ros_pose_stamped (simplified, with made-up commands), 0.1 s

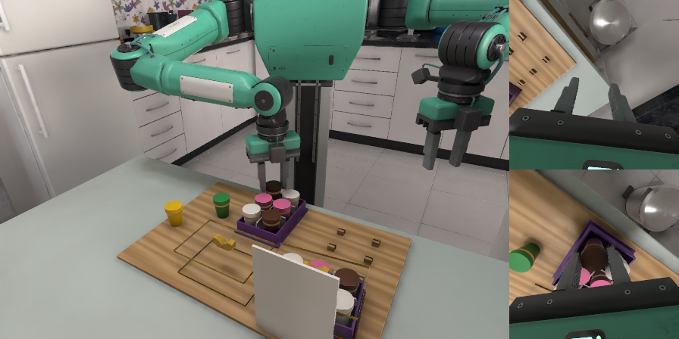R 550 -50 74, 1 0 -100, -40 92 0, 38. L 585 280 170, 1 0 -100, -34 94 0, 45. Base. Camera 1206 45 469, -86 -18 -47, -18 98 -4
right_pose: {position: {x: 0.5496, y: -0.0496, z: 0.0740}, orientation: {x: -0.204, y: 0.979, z: 0.000, w: 0.004}}
right_gripper: {position: 0.0380}
left_pose: {position: {x: 0.5848, y: 0.2800, z: 0.1703}, orientation: {x: -0.171, y: 0.985, z: 0.002, w: 0.004}}
left_gripper: {position: 0.0448}
base: {forward: 0.0000, left: 0.0000, turn_left: 0.000}

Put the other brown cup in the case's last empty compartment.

right_pose: {position: {x: 0.5486, y: -0.0493, z: 0.0633}, orientation: {x: -0.203, y: 0.979, z: 0.000, w: 0.004}}
right_gripper: {position: 0.0357}
left_pose: {position: {x: 0.5846, y: 0.2801, z: 0.1703}, orientation: {x: -0.171, y: 0.985, z: 0.002, w: 0.004}}
base: {forward: 0.0001, left: 0.0000, turn_left: 0.000}
